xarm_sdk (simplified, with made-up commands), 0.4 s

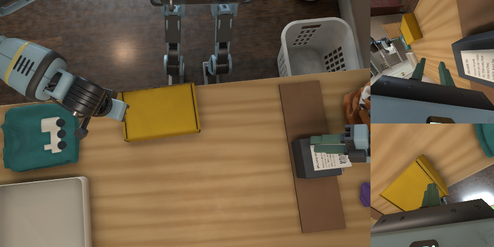R 394 -262 129, -1 13 -99, -32 -94 -12, 0. L 501 293 170, -5 -79 -61, 49 51 -71, 34. Base. Camera 552 -72 942, -15 1 -99, 2 100 0
right.set_servo_cartesian([394.1, -261.6, 128.6, -172.9, 2.8, -18.5])
right.set_gripper_position(0)
left.set_servo_cartesian([501.3, 292.9, 169.7, -130.6, 21.4, 158.7])
left.set_gripper_position(263)
base.move(0.0, 0.0, 0.0)

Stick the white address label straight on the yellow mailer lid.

left.set_servo_cartesian([514.6, 394.5, 163.1, -132.4, 8.1, 174.7])
left.set_gripper_position(298)
base.move(0.1, 0.0, 0.0)
